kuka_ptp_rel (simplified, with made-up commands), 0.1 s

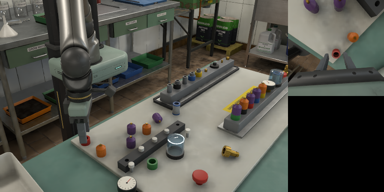R joints 39 40 3 92 -3 48 -80, 492 -342 47, 0 0 -100, 71 -71 0, 45. Torso joints 529. Camera 1079 -722 542, -59 65 -48, 74 68 0

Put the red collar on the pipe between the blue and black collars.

PTP_REL {A1 0.21, A2 0.46, A3 0.16, A4 0.15, A5 0.14, A6 -0.68, A7 -0.18}
